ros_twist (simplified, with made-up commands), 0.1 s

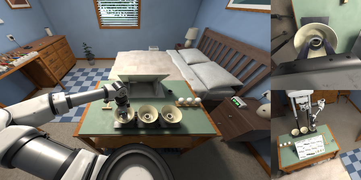R 565 78 127, 0 0 -100, 98 21 0, 48. Base. Head 0 45. Camera 251 0 658, 71 0 -71, 0 -100 0

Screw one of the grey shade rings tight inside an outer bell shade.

twist: {linear: {x: 0.006, y: -0.005, z: -0.018}, angular: {x: 0.00, y: 0.00, z: 0.00}}
gripper: {position: 0.039}
cmd_vel: {linear: {x: 0.000, y: 0.000}, angular: {z: 0.00}}
head: {pan: 0.00, tilt: 0.00}
